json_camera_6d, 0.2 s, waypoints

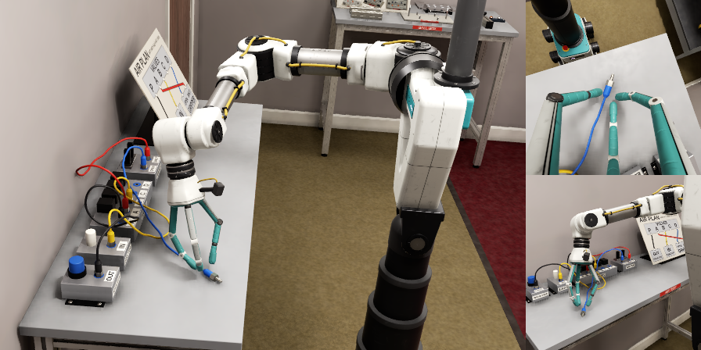R -140 197 1428, 16 96 22, -78 26 -57, 22, tips 0 -31 199, 10 6 200, -9 5 199. Base. Camera 894, 7 -88 -47
{"arm": {"position": [-0.140, 0.197, 1.428], "rotation": [0.606, 0.083, -0.791, -0.779, 0.264, -0.569], "gripper": 0.022, "thumb": [0.000, -0.031, 0.199], "index": [0.010, 0.006, 0.200], "middle": [-0.009, 0.005, 0.199]}, "base": [0.000, 0.000, 0.000]}

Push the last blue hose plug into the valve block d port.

{"arm": {"position": [-0.131, 0.218, 1.435], "rotation": [0.712, 0.043, -0.701, -0.673, 0.330, -0.662], "gripper": 0.023, "thumb": [0.000, -0.031, 0.199], "index": [0.009, 0.006, 0.200], "middle": [-0.010, 0.006, 0.200]}, "base": [0.000, 0.000, 0.000]}
